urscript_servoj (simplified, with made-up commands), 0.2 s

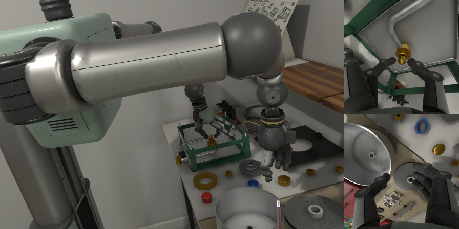R joints 93 5 -111 82 -70 6 115, 525 8 956, -1 -1 -100, 62 79 -2, 49, tips 0 -35 145, 23 32 146, 0 33 146, -23 33 147. L joints 82 76 -117 123 -58 -34 111, 376 405 882, 18 16 -97, -93 35 -11, 25, tips 0 22 145, 23 -101 131, 0 -20 147, -23 -103 129. Torso joints 842. Base. Camera 338 -659 1448, -9 92 -38, 99 3 -17
right: servoj([1.6225, 0.0866, -1.9457, 1.4271, -1.2202, 0.1119, 2.0115])
right: rq_move(155)
right: set_thumb([0.000, -0.035, 0.145])
right: set_index([0.023, 0.032, 0.146])
right: set_middle([0.000, 0.033, 0.146])
right: set_ring([-0.023, 0.033, 0.147])
left: servoj([1.4237, 1.3193, -2.0506, 2.1393, -1.0111, -0.5931, 1.9362])
left: rq_move(205)
left: set_thumb([0.000, 0.022, 0.145])
left: set_index([0.023, -0.101, 0.131])
left: set_middle([0.000, -0.020, 0.147])
left: set_ring([-0.023, -0.103, 0.129])
set_torso([0.842])
set_base([0.000, 0.000, 0.0000])

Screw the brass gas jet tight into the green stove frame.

right: set_index([0.023, 0.032, 0.147])
right: set_middle([0.000, 0.033, 0.147])
left: servoj([1.4434, 1.3162, -2.0190, 2.0429, -1.0486, -0.3640, 1.8748])
left: set_thumb([0.000, 0.023, 0.145])
left: set_index([0.023, -0.103, 0.129])
set_base([0.000, 0.000, -0.0003])
